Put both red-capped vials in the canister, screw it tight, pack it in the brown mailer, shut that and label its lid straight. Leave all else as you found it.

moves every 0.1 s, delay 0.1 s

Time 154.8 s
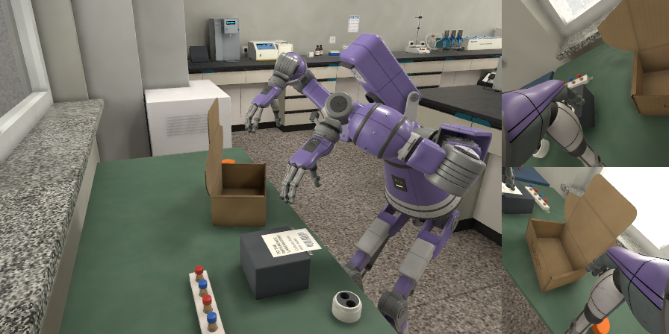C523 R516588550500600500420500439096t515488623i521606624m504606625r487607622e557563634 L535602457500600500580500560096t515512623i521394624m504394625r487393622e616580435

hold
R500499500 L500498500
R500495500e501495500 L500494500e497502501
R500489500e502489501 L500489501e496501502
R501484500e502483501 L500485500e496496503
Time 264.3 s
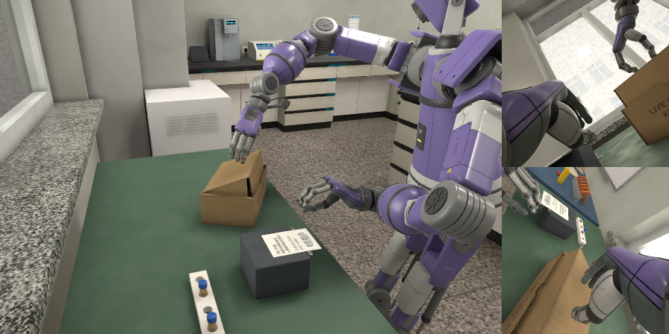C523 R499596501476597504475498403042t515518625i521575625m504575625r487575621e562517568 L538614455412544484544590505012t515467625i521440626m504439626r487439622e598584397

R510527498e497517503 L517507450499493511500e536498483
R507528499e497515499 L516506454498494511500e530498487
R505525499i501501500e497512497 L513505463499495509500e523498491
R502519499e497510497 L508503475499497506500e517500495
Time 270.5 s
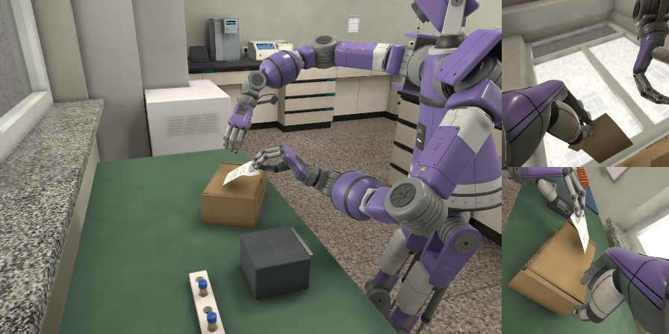C523 R492601534478597504474498404037t515521624i521573625m504572625r487573621e568531587 L506597490404525510525597497000t515459624i522449625m505449625r488453621e586591416

L490503520500504499500
L495504510
L498502503500501500500
hold
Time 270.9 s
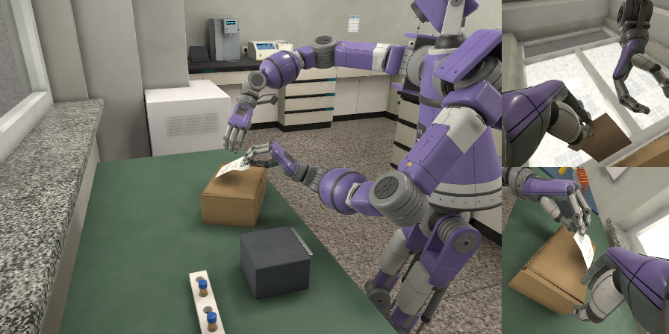C523 R492601534478597504474498404037t515521624i521573625m504572625r487573621e568531587 L501599500405526516526597495000t516459624i522449625m504449625r488453621e582592424

hold
hold
hold
L500503500
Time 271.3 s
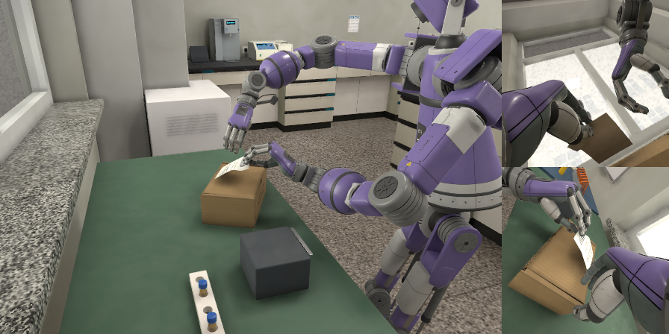C523 R492601534478597504474498404037t515521624i521573625m504572625r487573621e568531587 L501599500405526517526597495000t516459624i522449625m504449625r488453621e582592424

R499500499 L500507500
R496501495 L501512500
R493502490 L503515500
R489504483 L505517499
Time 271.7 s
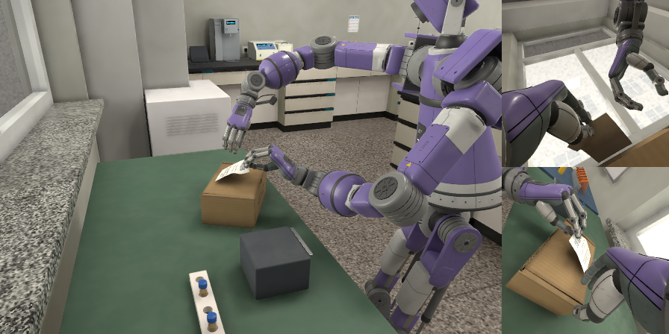C523 R490601533478597504473498404037t515521624i521573625m504572625r487573621e568531586 L501602500405526517526597495000t516459624i522449625m504449625r488453621e582593424

R485504478 L505517498
R484505474 L504514499
R485505471 L503511499
R488507466 L502506500
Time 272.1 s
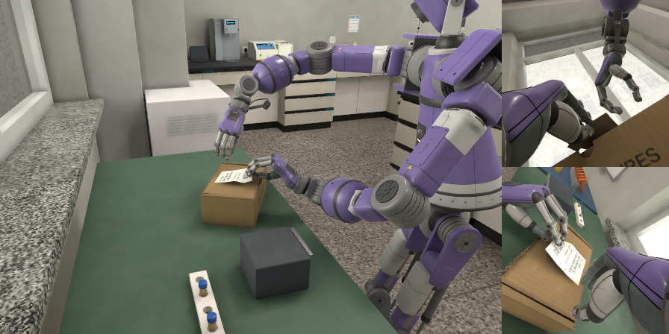C523 R484603523478598504474498404037t515521624i521573625m504572625r487573621e563535577 L503609500405526517526597496000t516459624i522449625m504449625r488453621e584595426

R491508461e489507465
R493511464e491507467
R495512470
R498514482
